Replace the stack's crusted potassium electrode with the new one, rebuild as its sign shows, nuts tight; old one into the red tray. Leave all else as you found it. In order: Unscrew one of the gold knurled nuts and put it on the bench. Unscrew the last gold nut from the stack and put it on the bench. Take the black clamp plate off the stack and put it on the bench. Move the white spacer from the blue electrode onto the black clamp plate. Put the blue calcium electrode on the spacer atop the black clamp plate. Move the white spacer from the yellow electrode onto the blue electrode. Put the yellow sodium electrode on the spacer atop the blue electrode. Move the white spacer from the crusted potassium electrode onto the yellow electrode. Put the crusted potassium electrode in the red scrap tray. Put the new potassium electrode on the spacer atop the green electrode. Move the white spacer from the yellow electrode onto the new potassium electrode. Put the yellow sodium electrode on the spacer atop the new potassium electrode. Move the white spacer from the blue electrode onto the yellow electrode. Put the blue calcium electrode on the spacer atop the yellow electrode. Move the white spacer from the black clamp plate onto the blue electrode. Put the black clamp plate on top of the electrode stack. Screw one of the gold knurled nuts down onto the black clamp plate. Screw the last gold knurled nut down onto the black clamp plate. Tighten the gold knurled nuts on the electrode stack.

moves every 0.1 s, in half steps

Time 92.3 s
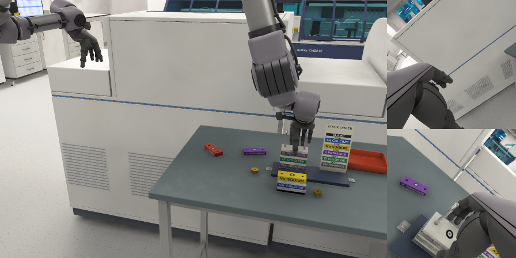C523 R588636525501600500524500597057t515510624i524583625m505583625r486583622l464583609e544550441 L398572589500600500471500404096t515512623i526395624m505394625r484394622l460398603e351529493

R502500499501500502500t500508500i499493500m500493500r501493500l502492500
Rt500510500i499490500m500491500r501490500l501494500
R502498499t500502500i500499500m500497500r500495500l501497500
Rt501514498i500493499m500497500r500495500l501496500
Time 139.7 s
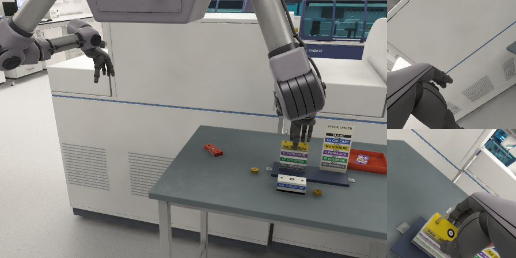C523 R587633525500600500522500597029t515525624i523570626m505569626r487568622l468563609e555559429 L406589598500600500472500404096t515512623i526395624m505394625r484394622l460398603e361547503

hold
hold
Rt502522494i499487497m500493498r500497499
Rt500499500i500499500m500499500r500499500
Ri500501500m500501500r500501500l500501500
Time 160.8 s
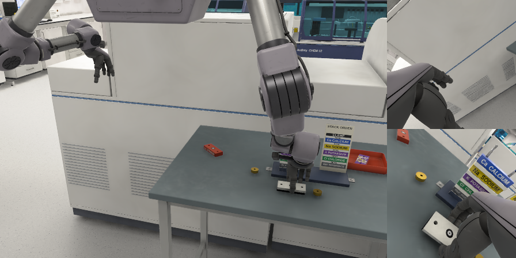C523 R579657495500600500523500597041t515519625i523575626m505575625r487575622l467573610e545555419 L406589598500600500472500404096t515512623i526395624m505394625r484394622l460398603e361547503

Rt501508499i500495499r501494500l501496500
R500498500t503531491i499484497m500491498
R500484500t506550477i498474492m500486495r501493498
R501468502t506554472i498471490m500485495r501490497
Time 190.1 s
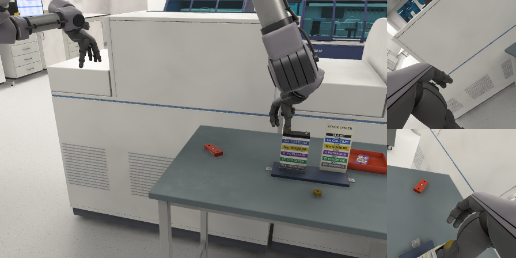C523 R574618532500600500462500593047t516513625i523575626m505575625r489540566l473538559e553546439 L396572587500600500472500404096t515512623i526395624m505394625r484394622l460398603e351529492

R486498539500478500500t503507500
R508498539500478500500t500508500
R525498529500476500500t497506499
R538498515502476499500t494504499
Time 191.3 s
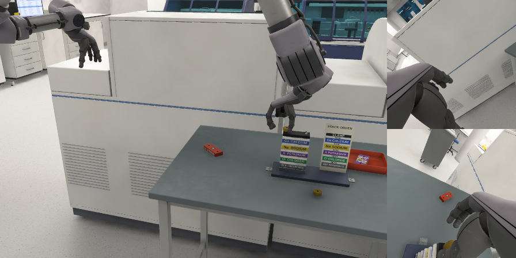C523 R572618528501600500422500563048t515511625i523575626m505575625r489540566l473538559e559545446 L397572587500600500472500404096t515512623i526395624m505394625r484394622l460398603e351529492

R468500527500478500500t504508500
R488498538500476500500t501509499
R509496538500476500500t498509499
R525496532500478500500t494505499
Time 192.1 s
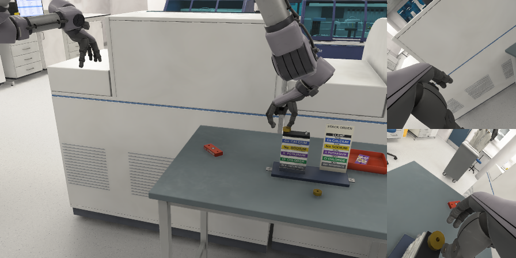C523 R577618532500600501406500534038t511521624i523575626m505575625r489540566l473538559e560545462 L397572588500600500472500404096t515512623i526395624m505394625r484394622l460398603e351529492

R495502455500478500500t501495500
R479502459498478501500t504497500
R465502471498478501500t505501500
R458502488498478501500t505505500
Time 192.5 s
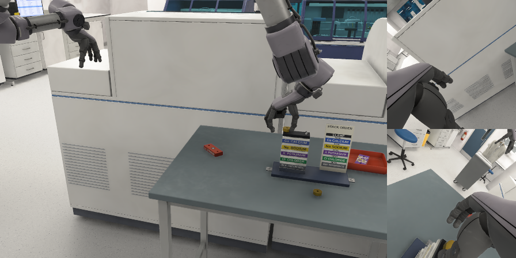C523 R573618524500600500402500518048t514511624i523575626m505575625r489540566l473538559e560546458 L397572588500600500472500404096t515512623i526395624m505394625r484394622l460398603e351529492

R460500509500478500500t504508500
R470500526500476500500t501509500
R488498538500478500500t499509500
R507498541500476500500t495505500
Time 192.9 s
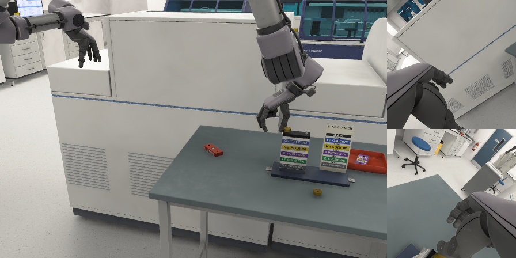C523 R568618529500600500400500502035t520524624i523575626m505575625r489540566l473538559e554548464 L396572588500600500472500404096t515512623i526395624m505394625r484394622l460398603e351529492

R525498529500476500500t494500500
R535498512500476500500t495495500
R538500491500478500500t496493500
R535500473500478497500t498490501
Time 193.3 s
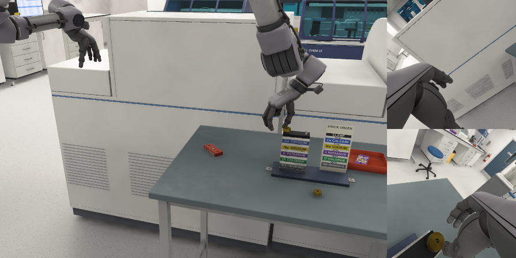C523 R574618530499600501401499485035t511525623i523575626m505575625r489540566l473538559e556546474 L396571588500600500472500404096t515512623i526395624m505394625r484394622l460398603e351529492

R529500472499484498500t501490501
R522500482t505493501
R518500495t506498501
R516500501502500499500t502501500
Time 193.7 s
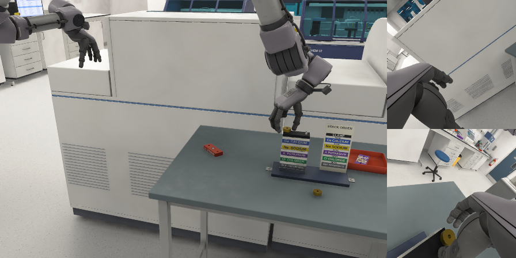C523 R579618527500600500402500480044t515516625i523575626m505575625r489540566l473538559e558545474 L397572588500600500472500404096t515512623i526395624m505394625r484394622l460398603e351529492

R511500502502484499500t501503500
R506502501500462500500
R500500503499462498500
R500500503499480498500
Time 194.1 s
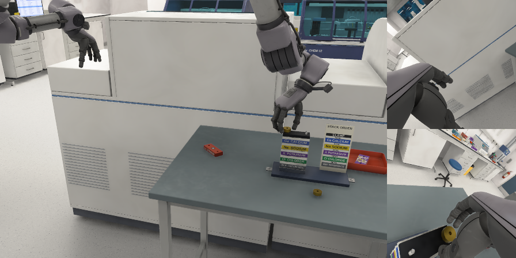C523 R580618527500600501408501460041t515518625i523575626m505575625r489540566l473538559e557545479 L396572588500600500472500404096t515512623i526395624m505394625r484394622l460398603e351529492

hold
R500500500
Rt500501500i500499500m500499500
Rt500504500i500495500m500496500
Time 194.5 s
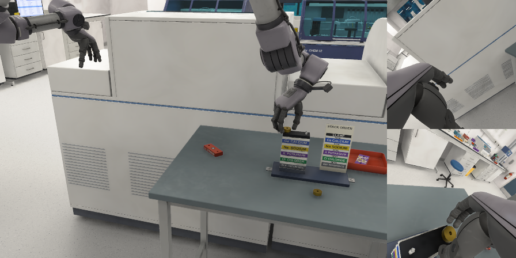C523 R580618527500600500408501460040t515519625i523574625m505574625r489540566l473538559e556545480 L397572588500600500472500404096t515512623i526395624m505394625r484394622l460398603e351529492

Rt500508500i499492500m500492500
Rt500510500m500490500
R499500498t500505500i499494500m500495500
R499500498498504501500t500504500i500495500m500496500
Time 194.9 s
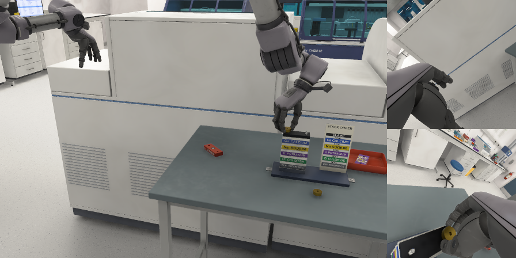C523 R580618527500600500408500460023t515527625i522566626m505566626r489540566l473538559e556545480 L396572588500600500472500404096t515512623i526395624m505394625r484394622l460398603e351529492

R500500500498508501500t500506498i500496499m500496498
R500500500500532500500t502519494i499492497m500491496r500501498l500500498
R500502500502562499500t503526490i499488495m500488494r500500497
R499500498500588500500t503527489i499487495m500488495r500500497l500500497
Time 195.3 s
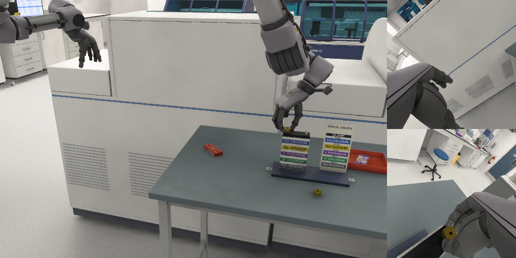C523 R580618527501600500401501490019t514530624i522564625m505564624r489540563l473538557e559545474 L397572588500600500472500404096t515512623i526395624m505394625r484394622l460398603e351529492

R497500500501606502500t505530488i499485495m500486495r500500497
R497500500503614500500t506535484i499482494m500484493r500500497l500500498
R497500500503618500500t506533485i499483494r500500497l500500498
R497500500501616502500t506531486i499484494m500485493r500501497l500500498
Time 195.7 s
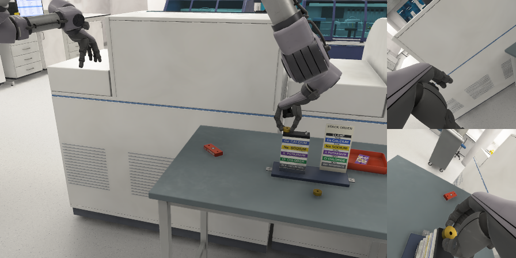C523 R580618527500600499424501565018t514531624i522564625m505564625r489540560l473538555e563543450 L397572588500600500472500404096t515512623i526395624m505394625r484394622l460398603e351529492

R498500501503616500500t506528488i499486495m500487494r500501497l500501498
R497500502502616499500t505525491i499487496m500489496l500501498
R497500502502612499500t505522492i499488496m500490496r500501498l500501498
R497500502502610499500t505521492i499489496l500501498
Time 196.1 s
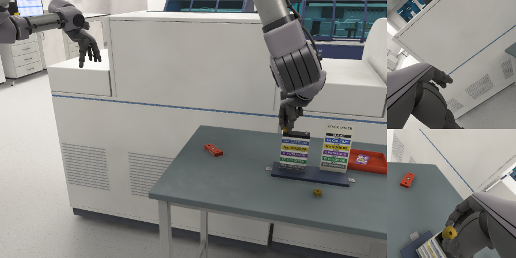C523 R579618527499600499495501600019t514530624i522564625m505564625r488542557l473539552e553545434 L397572588500600500472500404096t515512623i526395624m505394625r484394622l460398603e351529492

R498500501502610499500t505520493i499489497m500491496r500501499
R498500501500614497500i499490497m500491497r500501499l500501499
R498500504500616497500t505524491i499487496m500489495
R498500504500616497500t505525490i499486495m500488495
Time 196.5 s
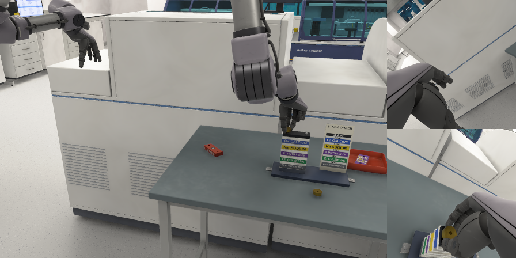C523 R579618527499600500569501572019t515530623i522565625m505564625r488543555l472540551e532551436 L397572588500600500472500404096t515512623i526395624m505394625r484394622l460398603e351529492

R500500503499616498500t505526490i499485495
R501500504498616497500t505527490
R502500503498620497500t505527489m500487495
R501500502499618498500
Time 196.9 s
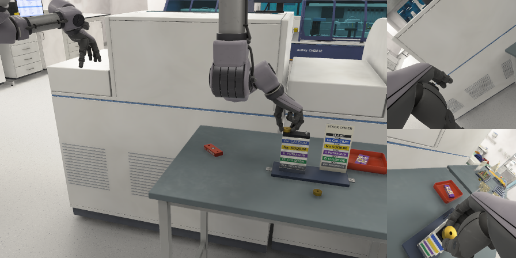C523 R580618528499600501600501497018t514530623i522564625m505564624r488543555l472540551e521555452 L396572588500600500472500404096t515512623i526395624m505394625r484394622l460398603e351529492

R501500502499618498500m500488495
R501500502497606500500t507526490i499487495
R501498502497584500500
R503498500497556500500t511525491i499488496m500488495
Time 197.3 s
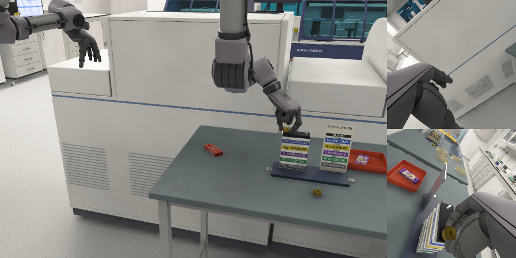C523 R580618527500600501577500436018t509531623i522563624m505564625r488543555l472540551e523554471 L397572588500600500472500404096t515512623i526395624m505394625r484394622l460398603e351529492

R501498502
Rt514524492i499489497m500489496
Rt515523492i499489497m500490496
Ri499489497
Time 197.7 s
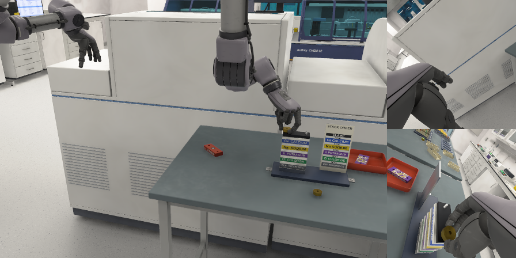C523 R580618527500600500573500431019t512530624i522564625m505564625r488543555l472540551e525554474 L396572588500600500472500404096t515512623i526395624m505394625r484394622l460398603e351529492

Rt507512497i499494498m500495498
Rt493500500i500500499m500499500
R501500502500502500500t493499500i500501500m500500499
R500500500t494500499i500501500m500500499
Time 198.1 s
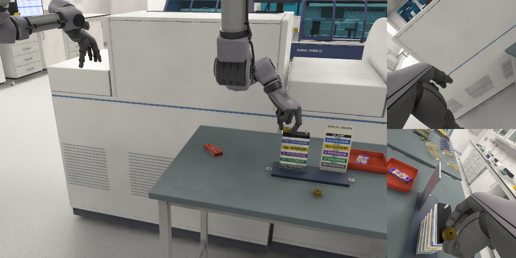C523 R580618528500600500572500431022t511528624i522565625m505566625r488543555l472540551e525554474 L397572588500600500472500404096t515512623i526395624m505394625r484394622l460398603e351529492

Rt497500499i500501500m500500499
Rt498500499i500502500
R500496500500494500500t499496499i501505500m500504500r500500501
R500492500500480500500t503490500i501509500m500509500r500498505l500499504
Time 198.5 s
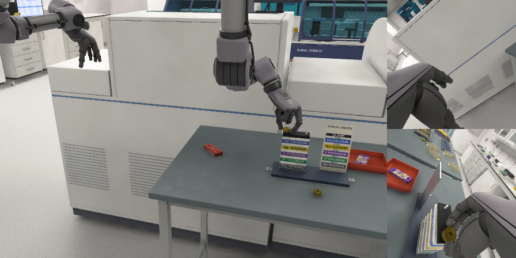C523 R580618528500600500574500433028t509525623i522569625m505569625r488543556l472540551e525554474 L397572588500600500472500404096t515512623i526395624m505394625r484394622l460398603e351529492

R500482500500456500500t505488501i501511501m500512501r500497506
R499472498500428500500t505489501i501512500m500511500r500498507l500499504
R503470490500412500500t503490501i501512501m500510501r500499505l500499504
R510476476500412500500t501493500i501508500m500507500r500500504l500499504
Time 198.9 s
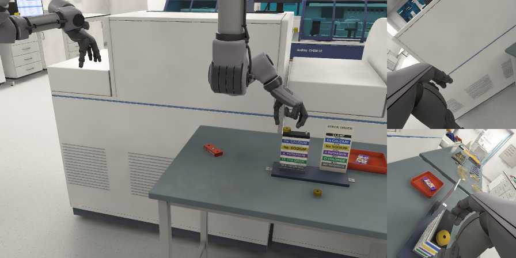C523 R580613527500600499598500479057t515511624i524584626m505583626r489540564l473538557e521555461 L396572588500600500472500404096t515512623i526395624m505394625r484394622l460398603e351529492

R521490456500414500500i500503500l500499503
R532504434502412499500
R541516415503404500500l500500501
R543526409501402502500
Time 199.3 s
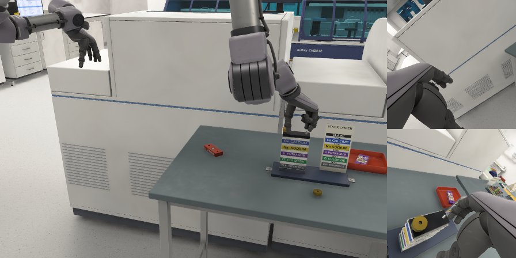C523 R587614512500600499590500543062t514509624i524585625m505585625r489540566l473538559e530550432 L396572588500600500472500404096t515512623i526395624m505394625r484394622l460398603e351529492

R540536411501404502500
R536550416501410502500
R533562425501420502500
R529566443501438502500
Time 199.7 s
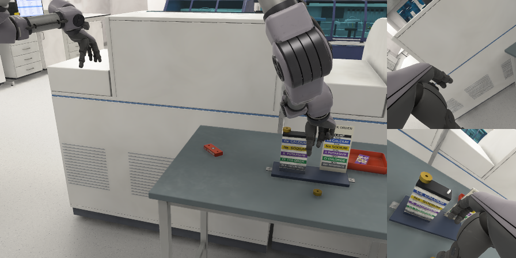C523 R594625496500600499549501587062t514509624i524585625m505585625r489540566l473538559e549536413 L397572588500600500472500404096t515512623i526395624m505394625r484394622l460398603e351529492

R524572451501450502500
R520578462500462500500
R513578474502472499500
R507580483500480500500
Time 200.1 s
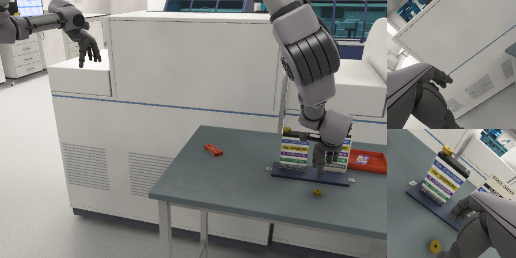C523 R597641489500600500525500597062t514509624i524585625m505585625r489540566l473538559e555537418 L397572588500600500472500404096t515512623i526395624m505394625r484394622l460398603e351529492

R505572489500488500500
R500558497
R499540498
R499518498498498501500
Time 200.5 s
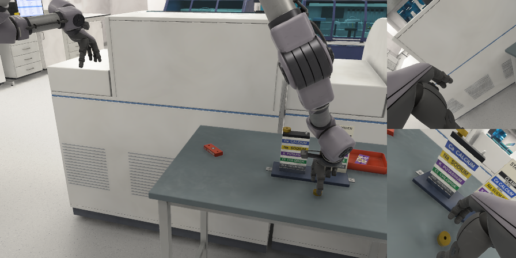C523 R598652488500600500522500598062t514509624i524585625m505585625r489540566l473538559e556541428 L396572588500600500472500404096t515512623i526395624m505394625r484394622l460398603e351529492

hold
hold
hold
R503514500t501504500i500497500m500497500
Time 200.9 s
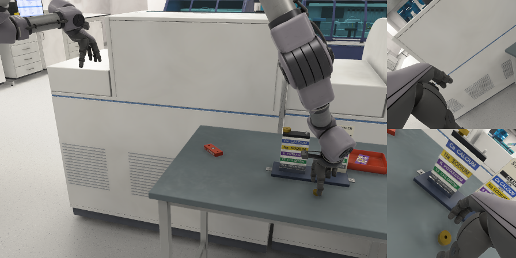C523 R598652488500600500521500598062t514509624i524585625m505585625r489540566l473538559e556541429 L397572588500600500472500404096t515512623i526395624m505394625r484394622l460398603e351529492

R504526499499500498500t501507500i499493500m500494500
R503528500t500510500i499491500m500491500
R500522500t500511500i499490500m500490500
R500512500t500510500i499489500m500489500
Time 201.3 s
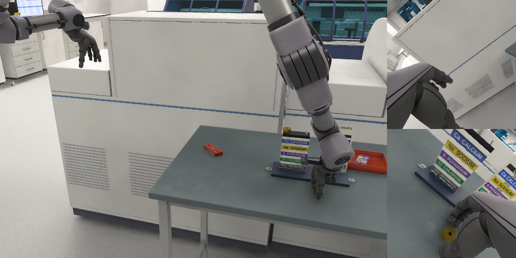C523 R598657488500600500521500598039t515520624i523574625m505574625r489540566l473538559e557543435 L397572588500600500472500404096t515512623i526395624m505394625r484394622l460398603e351529492

Rt500509500i499489500m500489500
Rt500509500
Rt500504500i500495500m500495500
Rt500502500i500497500m500496500
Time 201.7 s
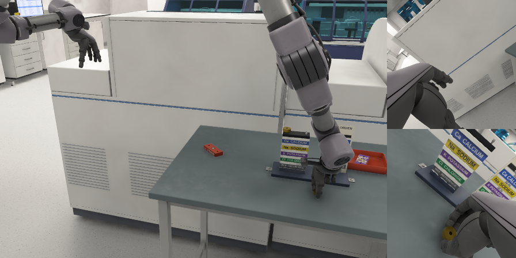C523 R598657488500600500521500598023t515527624i522565626m505565626r489540566l473538559e557543436 L397572588500600500472500404096t515512623i526395624m505394625r484394622l460398603e351529492

R500498500500498500500t502518494i499490497m500490496r500500499l500500499
R500486500500494500500t505538483i498480492m500482491r500500497l500500497
R500470500500490500500t506545476i498476490m500479489
R501450502500484500500t505540479i498478490m500481490r500500497l500500498
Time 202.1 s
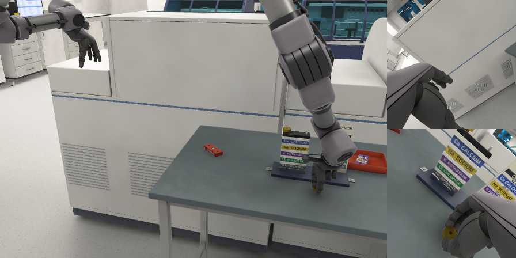C523 R598653488500600499516501599018t514531623i522564625m505563625r489540563l473538557e558542432 L396572588500600500472500404096t515512623i526395624m505394625r484394622l460398603e351529492

R502436503500478500500t506538481i498477491m500481491r500500497l500500498
R500428507500470500500t506533485i498480493m500483492l500500498
R499424513500464500500t505529488i499483494m500485494r500500497l500500498
R498422518501454502500t504523492i499486496m500488496l500501498
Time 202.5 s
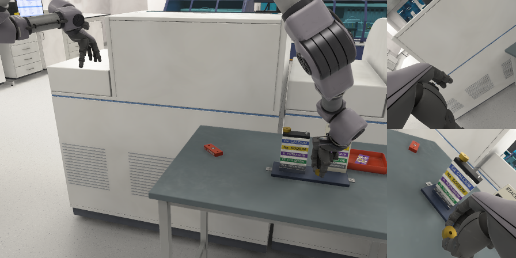C523 R598638490501600499493501600018t514531623i522564625m505563625r489540559l473538554e564534422 L397572588500600500472500404096t515512623i526395624m505394625r484394622l460398603e351529492

R498422526501446502500t503518494i499488496m500491496r500501497l500501498
R498418536501434502500t503514496i499490497m500492497l500501498
R496422547500422503500t502511497i499492498m500494498r500501498l500501498
R495430559500410503500m500495498r500501499
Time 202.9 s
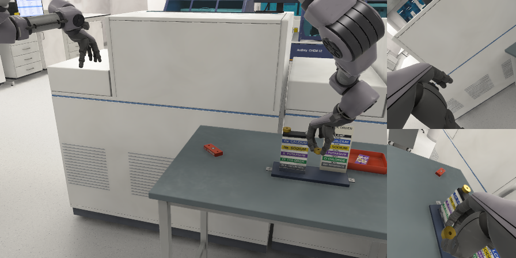C523 R597622498501600499445501584020t515529624i522564626m505563625r488541557l472539552e576525424 L397572588500600500472500404096t515512623i526395624m505394625r484394622l460398603e351529492

R495440569501400502500t501516495i499490497m500493497r500501499l500501499
R496454574500398500500t501517495r500502499
R495464577498398501500t502519494i499488496m500492496
R495476577498402501500t502521493m500491496
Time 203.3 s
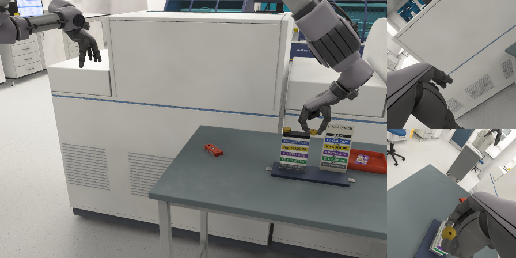C523 R597613512501600500404501526019t515529624i522564625m505563625r488543555l472540551e576533446 L397572588500600500472500404096t515512623i526395624m505394625r484394622l460398603e351529492

R493488571498410501500i499487496
R492500552498414501500t503523492m500490496
R492508535498418501500
R495512518498434501500
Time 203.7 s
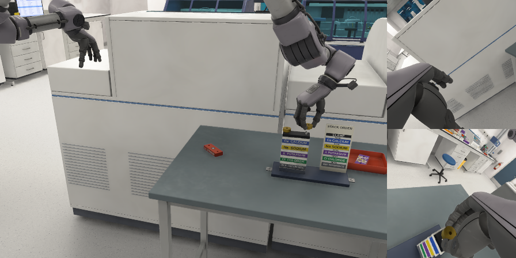C523 R596613521500600501405501468019t515529624i522564625m505563625r488543555l472540551e568539475 L397572588500600500472500404096t515512623i526395624m505394625r484394622l460398603e351529492

R496512508498454501500
R497506502497476500500t503521493m500491496
hold
Rt503520494i499488496m500491497
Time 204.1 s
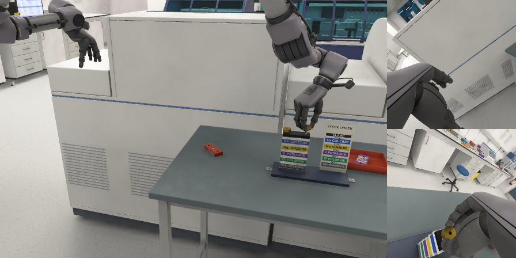C523 R596614522500600500411500453019t515529624i522564625m505563625r488543555l472540551e565539483 L397572588500600500472500404096t515512623i526395624m505394625r484394622l460398603e351529492

Rt502519494m500492497
R500502500t502518494
R503504493i499489497
R502506486501502502500t502518495m500493497
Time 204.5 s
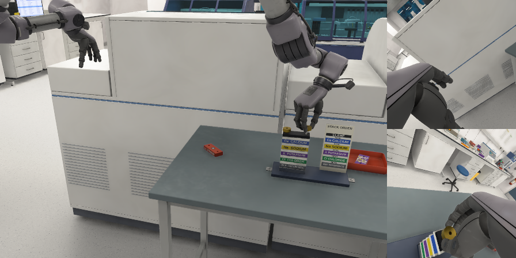C523 R596615521500600499411500454019t515529624i522564626m505563625r488543555l472540551e565539483 L396572588500600500472500404096t515512623i526395624m505394625r484394622l460398603e351529492

R501510487501508502500
R499510496500516500500
R497510500500530500500t502517495
R496512501500546500500
